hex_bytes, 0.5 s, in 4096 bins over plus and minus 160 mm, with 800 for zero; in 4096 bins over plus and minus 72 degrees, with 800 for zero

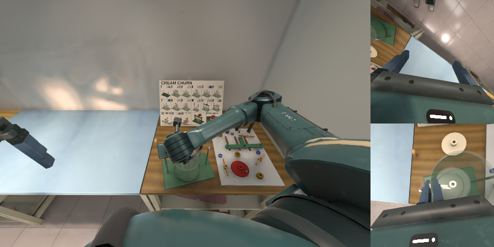R -49 412 310, -15 81 57, 97 2 24, 7. L -323 211 108, 0 100 0, -91 0 -42, 110. Base. Camera 1440, 0 66 75, 100 0 0

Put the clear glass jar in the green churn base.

6A37FC9D8800800800FFF800800800800800800000800800800
